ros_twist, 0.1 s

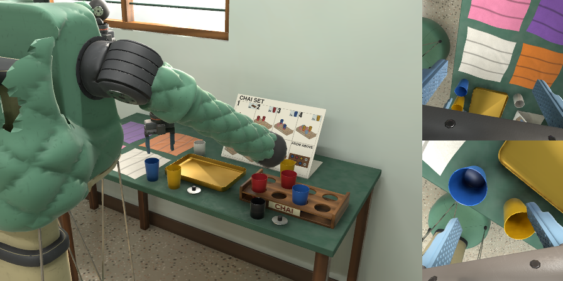R 574 21 928, 0 -1 -100, 70 -71 0, 84. L 679 362 1223, 0 0 -100, 100 -7 0, 110. Base. Camera -738 -872 1626, 82 42 -39, 46 -89 1

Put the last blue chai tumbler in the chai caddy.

right_twist: {linear: {x: 0.002, y: 0.114, z: -0.005}, angular: {x: 0.00, y: 0.00, z: 0.00}}
right_gripper: {position: 0.084}
left_twist: {linear: {x: 0.001, y: 0.003, z: -0.002}, angular: {x: 0.00, y: 0.00, z: 0.00}}
left_gripper: {position: 0.110}
cmd_vel: {linear: {x: 0.000, y: 0.000}, angular: {z: 0.00}}
